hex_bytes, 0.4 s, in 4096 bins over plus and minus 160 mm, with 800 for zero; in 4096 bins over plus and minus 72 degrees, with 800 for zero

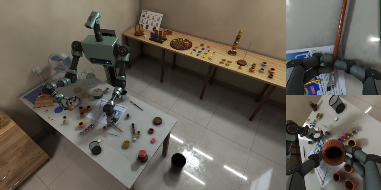R -689 1138 972, 68 67 -30, -73 58 -35, 37, tips 0 -27 146, 12 28 146, -12 27 146. L -339 1368 930, 0 100 0, -57 0 -83, 1, tips 0 10 128, 12 -7 130, -12 -9 129. Base. Camera 1377, -3 72 69, 100 3 0

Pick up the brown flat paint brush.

800800800800800800D318008008008008008008008008007FA8007CB800800800FFF800800800800800800800800800800800800
